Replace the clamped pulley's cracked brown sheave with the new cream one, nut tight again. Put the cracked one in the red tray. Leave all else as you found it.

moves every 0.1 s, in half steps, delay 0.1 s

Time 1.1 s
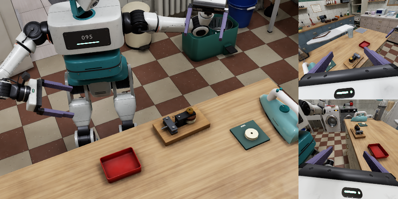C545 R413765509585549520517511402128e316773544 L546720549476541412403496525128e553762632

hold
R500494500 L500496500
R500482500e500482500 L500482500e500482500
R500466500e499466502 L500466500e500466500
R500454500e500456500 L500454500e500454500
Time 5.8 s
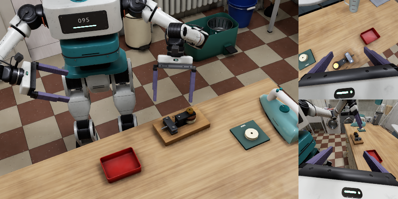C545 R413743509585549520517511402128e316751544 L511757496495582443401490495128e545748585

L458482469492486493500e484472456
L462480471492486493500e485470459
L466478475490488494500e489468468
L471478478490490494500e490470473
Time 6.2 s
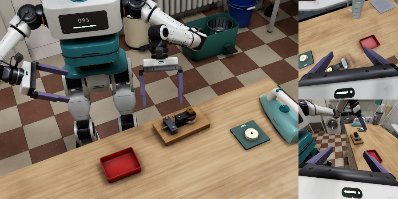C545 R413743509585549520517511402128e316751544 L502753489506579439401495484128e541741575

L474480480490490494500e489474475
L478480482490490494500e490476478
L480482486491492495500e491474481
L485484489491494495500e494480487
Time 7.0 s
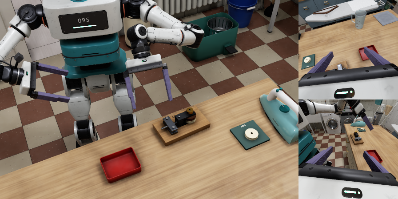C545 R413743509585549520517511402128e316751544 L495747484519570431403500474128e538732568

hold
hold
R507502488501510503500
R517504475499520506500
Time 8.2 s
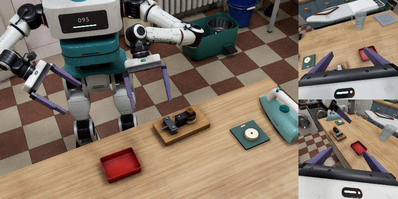C545 R420746492576561478466509406128e316744542 L494746483519570431404500474128e538731568

R490502469498534511500
R487502471498536511500
R482502475501536510500
R478500478501534510500
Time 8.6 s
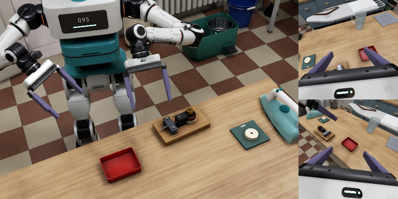C545 R417746485562567459442504419128e318741540 L494746483519570431404500474128e538731568

R480500483499528509500
R484500488499520506500
hold
hold
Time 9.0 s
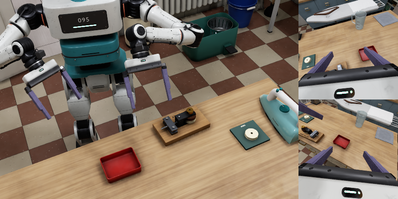C545 R413746481550569448428500431128e319738538 L495746483519570431404500474128e538731568

R500500500500500500500
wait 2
B502500503
B508500513
B517500528
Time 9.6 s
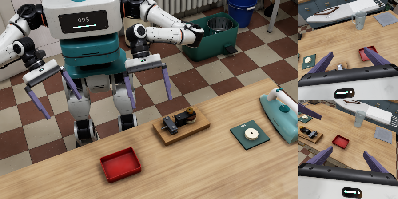C545 R416746480551569449429500430128e321738535 L497746484520569431404500472128e539731569

L504502498 B526501542
R504502498 B533502553
L503502499 B538502561
R503500499 B542502568
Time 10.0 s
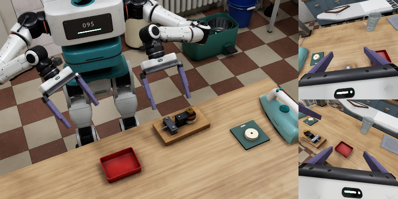C545 R437746470557569456439500421128e332738516 L517746484529570434408500460128e546731573

L502500501500498500500 B544503571
B544503571
R502500501 B542503568
L500500500 B538502562
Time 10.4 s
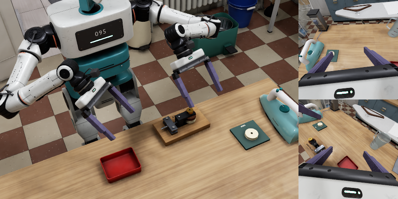C545 R479746458566570471459500409128e370738474 L553746491544570443421500438128e561731585

B532502553
B525501542
R497498501 B517501529
L496498500 B509500514
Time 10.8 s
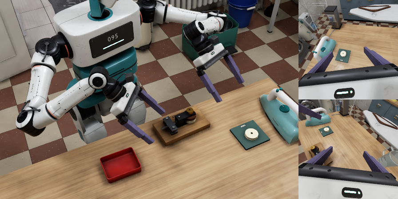C545 R501746456569570479471500404128e389738460 L571746498551570449430500429128e566731592

R496498500 L497498498500502500500
L497498498
hold
hold
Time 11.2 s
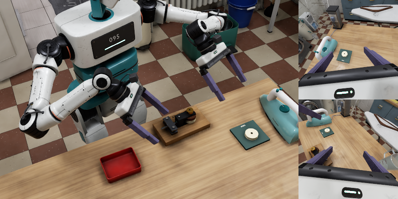C545 R503746456569569480472500404128e393738457 L572746498551570450430500429128e567731593

hold
hold
R501500498500498500460 L497500501500502500460
R503506490500490500460 L492504502504508500460
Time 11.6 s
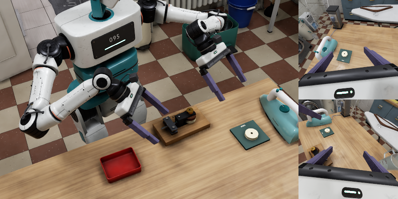C545 R503746456569569481473500404128e393738457 L572746498551570449430500429128e567732593

R506514482500480500460 L484508504512516500460
R506520474500470500500 L475510504516524500500
R507524469500464500460 L471514506518530501460
R508524467499462502474 L470514508520532502460
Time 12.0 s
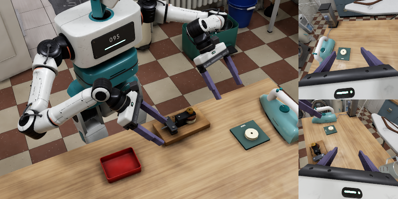C545 R504750450572570496494500400069e391740458 L567748499542575449418507443084e567731595

R509526468499462502500 L470514508520532502472
R509526468500462500500 L468514507521530500500
R507526469499462502500 L468514507521530500500
R506524466497462501500 L469516510520532502500
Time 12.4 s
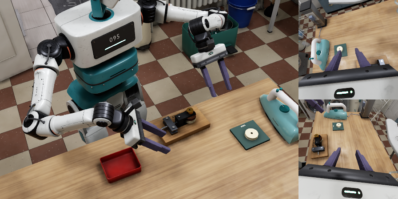C545 R506756443569570517523501403062e397741458 L560751501530583453407514465056e567729594

R505524468497464501500 L469516510518532501500
R504520474499470502500 L469514510519532499500
R502514480499478502500 L469514510521532500500
R500508488 L471512511520530502500
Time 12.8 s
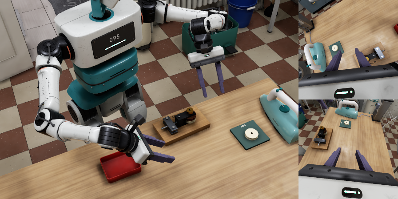C545 R507760438563571532545501411062e408738458 L553755503518590460402516491056e567729591

R500504496498498499500 L469512510520530502500
L468514511521532500500e497488482
L470514512521532500500e497476485
Re498498499 L471512511518532501500e496472486
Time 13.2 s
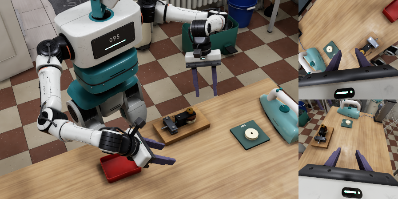C545 R507760437563571533546500411062e409738458 L547757505510595469402515514056e566727588

L471512511518530501500e497472485
Re500500500 L472514512521530500500e494472483
L472514512521532500500e494470483
R500500500 L471518511520532502500e492472479
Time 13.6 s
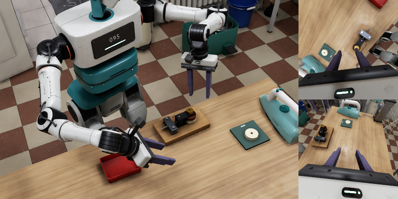C545 R507760437563571532546500411062e408738458 L540760507504598483409510539056e565721585

L472522512518530501500e492480479
L474532513518530501500e491492476
L477544512516526500500
L484552507512518500500
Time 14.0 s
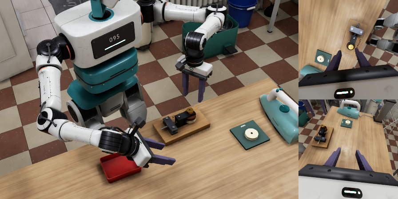C545 R507760437563571532546500411062e408737458 L535766510500600496420503560056e564716580

L494548503
L497530501502502501500
hold
hold
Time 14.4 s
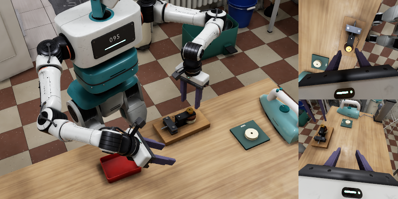C545 R507760437563571532546500411062e408738458 L533775510500600500424500565056e563720578

L500500500
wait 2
L500506500500510500488
L499514502500520500500
L501520503500528500500
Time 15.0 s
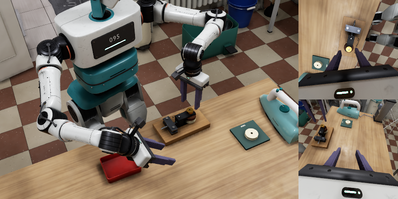C545 R507760437563571532546500411062e408738458 L533776511500600500429500570056e563721578

L501522503500532500500
L501524503500534500500
L501526503500534500500
L501528503500528500500
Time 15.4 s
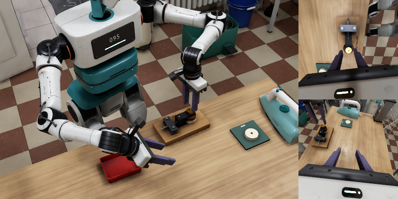C545 R507760437563571532546500411062e408738458 L533781511500600500449500586044e563724579

L499528502500522500500
L499528502500512500500
L500526500500510500500
L500516500498542499500
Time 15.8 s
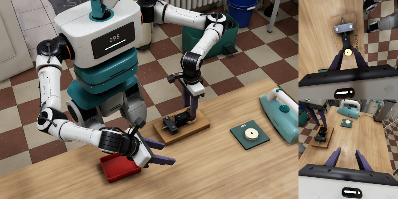C545 R507760437563571532546500411062e408738458 L533788511500600500460500592044e563727580

L500506500500580500500
L500500500500596500500
L500500500500598500500
L500500500500598500500
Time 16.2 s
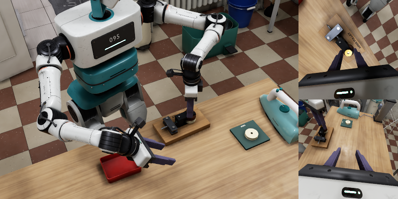C545 R507760437563571532546500411062e408738458 L533788511500600500516500599044e563727580

L500500500500592500500
L500500500500558500500
hold
hold
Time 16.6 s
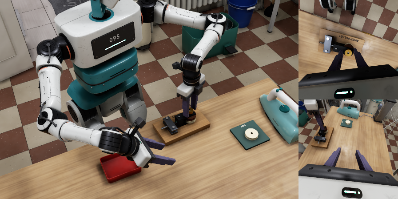C545 R507760437563571532546500411062e408738458 L533788512500600500565500576044e564727580

L500500500500500500460
L500500500500500500460
L500500500500500500460
hold
L500500500500500500473
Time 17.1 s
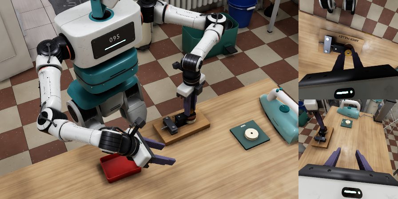C545 R507760437563571532546500411062e408738458 L533788512500600500565500576027e564727580

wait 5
L500500500500456500500
L500500500500414500500e499494497
L500500500500398500500
L500500500500402500500
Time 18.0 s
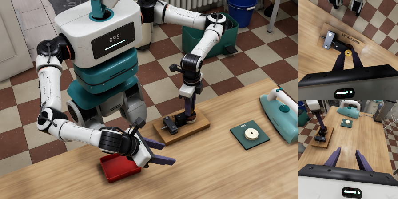C545 R507760437563571532546500411062e408738458 L533788512500600500529500596027e564726580

L500500500500426500500
L500500500500452500500
L500500500500464500500
L500500500500466500500
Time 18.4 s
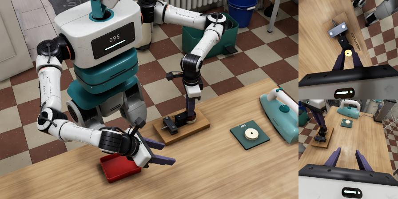C545 R507760437563571532546500411062e408738458 L533788511500600500479500598027e564727580

L500500500500466500500
L500500500500462500500
L500500500500440500500
L500500500500418500500
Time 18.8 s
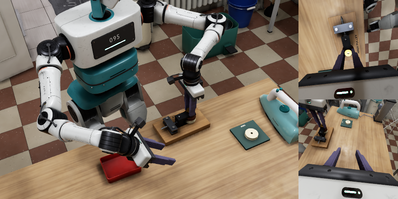C545 R507760437563571532546500411062e408738458 L533788511500600500451500587027e563727580

L500500500500430500500
L500500500500452500500
L500500500500464500500
L500500500500466500500
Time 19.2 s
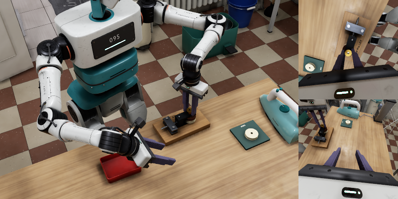C545 R507760437563571532546500411062e408738458 L533788511500600500417500555027e563728580

L500500500500466500500
L500500500500466500500
L500500500500468500500
L500500500500468500500
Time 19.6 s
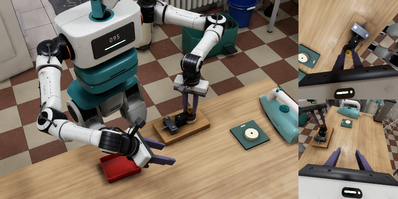C545 R507760437563571532546500411062e408738458 L533788511500600500405500532027e563728580

L500500500500466500500
L500500500500466500500
L500500500500466500500
L500500500500462500500
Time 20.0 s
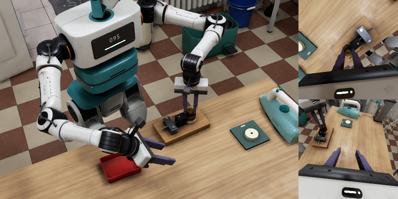C545 R507760437563571532546500411062e408738458 L533788511500600500400500507027e563728580

L500500500500438500500
L500500500500414500500
L500500500500402500500e500498500
L500498500500402500500
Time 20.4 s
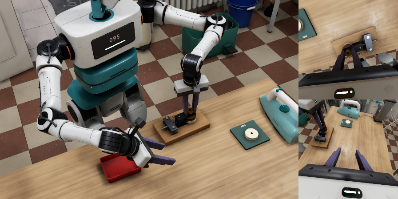C545 R507760437563571532546500411062e408738458 L533788511500600500410500455027e563729580

L500500500500426500500
L500500500500452500500
L500500500500464500500
L500500500500466500500
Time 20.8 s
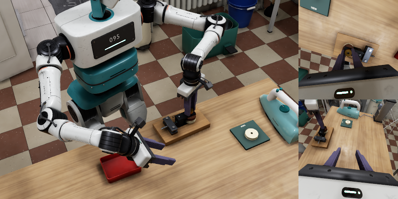C545 R507760437563571532546500411062e408738458 L533788511500600500443500418027e563729580

L500500500500468500500
L500500500500462500500
L500498500500438500500
L500498500500414500500
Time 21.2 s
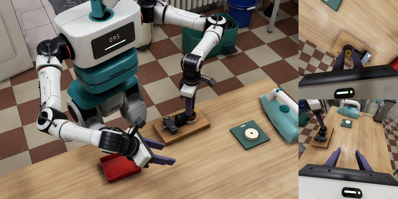C545 R507760437563571532546500411062e408738458 L533788511500600500470500404027e563729580

L500498500500402500500
L500498500500398500500
L500498500500398500500e500498500
L500498500500404500514
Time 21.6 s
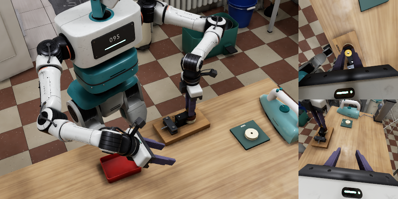C545 R507760437563571532546500411062e408738458 L533788512500600500543500410027e563730580

L500498500500440500500
hold
hold
L500498500500500500500
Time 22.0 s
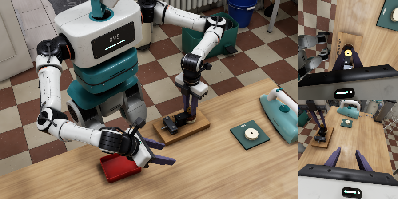C545 R507760437563571532546500411062e408737458 L533788512500600500572500431027e563730580

hold
hold
hold
L500502500500546500500
L500502500500594500500
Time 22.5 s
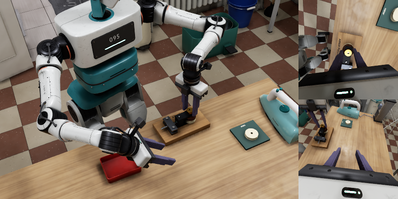C545 R507760437563571532546500411062e408738458 L533788512500600500569500427041e563730580

L500500500500608500500
L500500500500610500500
L500500500500610500500
L500500500500610500500
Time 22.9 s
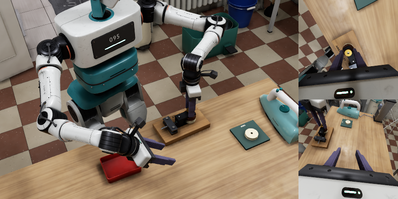C545 R507760437563571532546500411062e408738458 L533788512500600500494500400041e563729580

L500500500500610500500
L500500500500610500500
L500500500500610500500
L500500500500610500500e502488501
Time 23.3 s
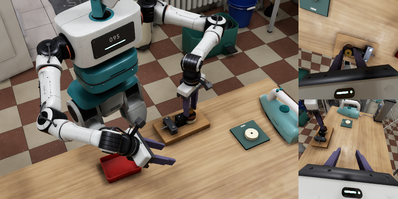C545 R507760437563571532546500411062e408737458 L533788512500600500422500438041e563729580

L500500500500610500500
L500498500499608502500
L500500500499608502500
L500500500500610500500
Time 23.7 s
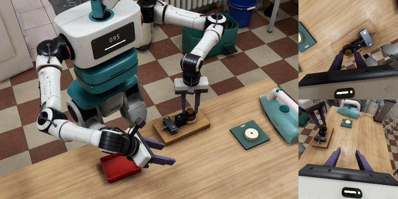C545 R507760437563571532546500411062e408738458 L533788511500600500401500516041e563727580

L500500500500610500500
L500500500500610500500
L500500500500610500500
L500500500500610500500
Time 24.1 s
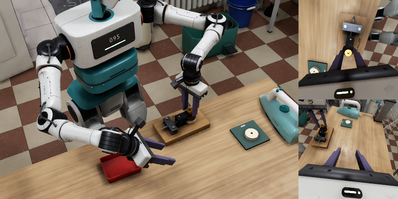C545 R507760437563571532546500411062e408738458 L533788511500600500446500584041e564727580

L500500500500610500500
L500500500500610500500
L500500500500610500500
L500500500500610500500
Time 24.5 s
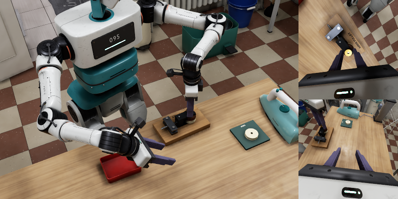C545 R507760437563571532546500411062e408738458 L533788511500600500526500596041e564727580

L500500500500610500500e499490497
L500500500500608500500
L500500500500608500500
L500500500500602500500
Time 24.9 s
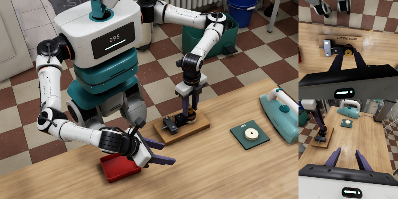C545 R507760437563571532546500411062e408738458 L533788511500600500589500546041e564726580

L500500500500564500500
L500500500500522500500
hold
L500500500501500498460
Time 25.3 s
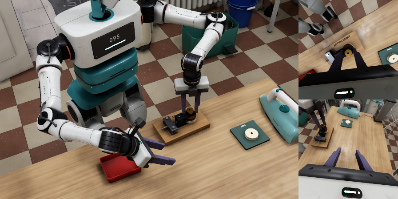C545 R507760437563571532546500411062e408738458 L533788512500600500600500508041e564726580

hold
hold
hold
hold
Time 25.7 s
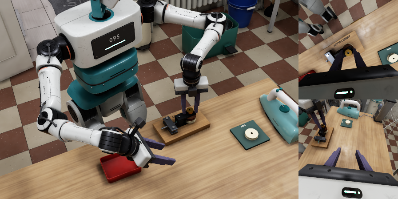C545 R507760437563571532546500411062e408738458 L533788512500600500600500508028e563726580

hold
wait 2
L500500500499454502500
L500500500500406500500
L500500500500392500500
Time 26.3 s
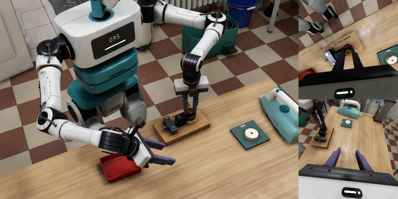C545 R507760437563571532546500411062e408738458 L533788512500600500595500532027e563726580

L500500500498392499500
L500500500498390499500
L500500500500390500500
L500500500500390500500
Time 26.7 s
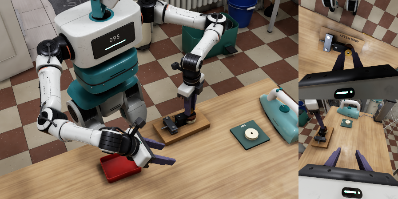C545 R507760437563571532546500411062e408738458 L533788512500600500550500587027e563727580

L500500500498390499500e500496500
L500500500500390500500
L500500500500390500500
L500500500498390499500
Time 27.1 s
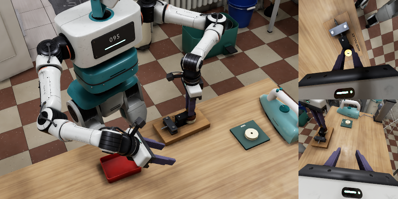C545 R507760437563571532546500411062e408738458 L533788512500600500459500591027e563727580

L500500500500390500500
L500500500500390500500
L500500500500390500500
L500500500500390500500
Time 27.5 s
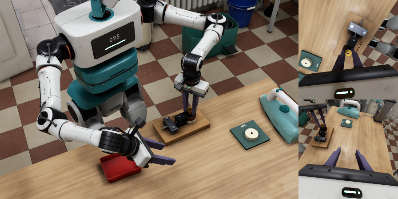C545 R507760437563571532546500411062e408738458 L533788512500600500405500531027e563728580

L500500500501390498500
L500500500500390500500e499494497
L500500500500390500500
L500500500501390498500
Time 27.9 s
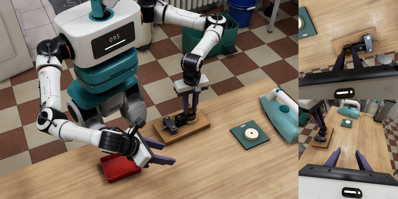C545 R507760437563571532546500411062e408738458 L533788512500600500413500450027e563728580

L500500500500390500500
L500500500500390500500
L500500500501390498500
L500500500500390500500
